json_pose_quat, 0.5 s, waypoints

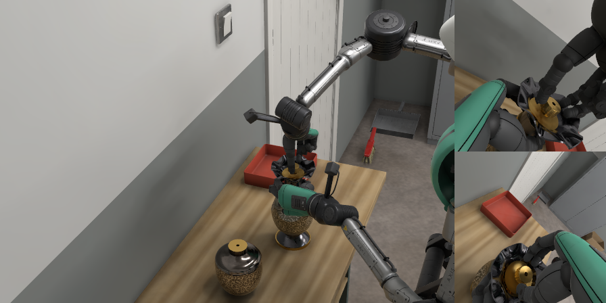R 474 -50 244, 0 2 -100, 18 -98 -2, 35, tips 15 22 124, 24 71 125, 6 72 125, -10 40 66, -21 39 59. L 474 -43 189, 33 -89 -31, -94 -35 0, 39, tips 15 -19 124, 24 -72 126, 8 -74 125, -10 -43 56, -22 -42 51. Base. Camera 37 1178 1094, 38 -76 -53, -90 -42 -5
{"right": {"position": [0.474, -0.050, 0.244], "rotation": [0.010, -0.996, -0.088, 0.000], "gripper": 0.035, "thumb": [0.015, 0.022, 0.124], "index": [0.024, 0.071, 0.125], "middle": [0.006, 0.072, 0.125], "ring": [-0.010, 0.040, 0.066], "little": [-0.021, 0.039, 0.059]}, "left": {"position": [0.474, -0.043, 0.189], "rotation": [0.335, 0.662, -0.463, 0.484], "gripper": 0.039, "thumb": [0.015, -0.019, 0.124], "index": [0.024, -0.072, 0.126], "middle": [0.008, -0.074, 0.125], "ring": [-0.010, -0.043, 0.056], "little": [-0.022, -0.042, 0.051]}, "base": [0.000, 0.000, 0.000]}

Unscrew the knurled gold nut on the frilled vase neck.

{"right": {"position": [0.472, -0.049, 0.239], "rotation": [0.006, -0.971, 0.239, 0.005], "thumb": [0.016, 0.022, 0.124], "middle": [0.006, 0.071, 0.125]}, "left": {"position": [0.474, -0.043, 0.185], "rotation": [0.335, 0.664, -0.463, 0.482], "gripper": 0.024, "thumb": [0.016, -0.048, 0.116], "index": [0.023, -0.060, 0.123], "middle": [0.006, -0.060, 0.121], "ring": [-0.011, -0.043, 0.056], "little": [-0.021, -0.041, 0.051]}}
